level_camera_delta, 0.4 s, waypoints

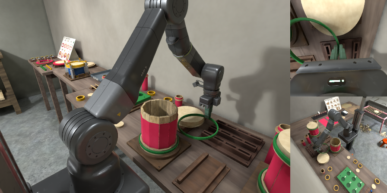R 304 461 710, 5 100 4, 75 -6 66, 5. Base. Camera 1401, -1 44 90, 100 2 0

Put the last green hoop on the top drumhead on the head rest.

R484492608503500498495 B500500500
